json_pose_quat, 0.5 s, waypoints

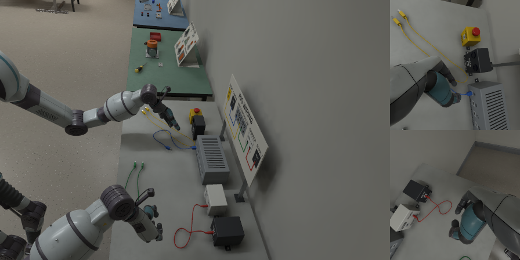R 793 -97 969, 22 70 -67, 42 -69 -58, 8, tips 24 38 133, 26 79 136, 9 54 92. L 786 491 937, 73 -43 -52, 11 -69 72, 11, tips 21 -36 153, 23 -81 155, 9 -54 93. Base. Camera 858 -610 1885, 2 76 -65, 99 9 14
{"right": {"position": [0.793, -0.097, 0.969], "rotation": [0.358, -0.900, -0.161, -0.188], "gripper": 0.008, "thumb": [0.024, 0.038, 0.133], "index": [0.026, 0.079, 0.136], "middle": [0.009, 0.054, 0.092]}, "left": {"position": [0.786, 0.491, 0.937], "rotation": [0.339, 0.848, 0.206, 0.351], "gripper": 0.011, "thumb": [0.021, -0.036, 0.153], "index": [0.023, -0.081, 0.155], "middle": [0.009, -0.054, 0.093]}, "base": [0.000, 0.000, 0.000]}

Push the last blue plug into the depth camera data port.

{"right": {"position": [0.792, -0.097, 0.969], "rotation": [0.357, -0.901, -0.161, -0.188], "thumb": [0.024, 0.037, 0.133], "index": [0.027, 0.079, 0.136], "middle": [0.009, 0.054, 0.093]}, "left": {"position": [0.727, 0.478, 0.922], "rotation": [0.213, 0.897, 0.073, 0.382], "gripper": 0.012}}
